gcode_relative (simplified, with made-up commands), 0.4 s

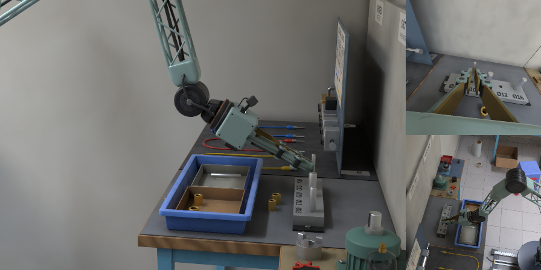R 1036 17 95, 87 1 -49, 2 -100 0, 8. Camera 974 -1686 609, -11 96 -25, 99 12 1

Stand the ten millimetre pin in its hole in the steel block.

G91 G1 X-0.6 Y-0.5 Z-2.0 A0.0 B0.0 C0.0 S0.0
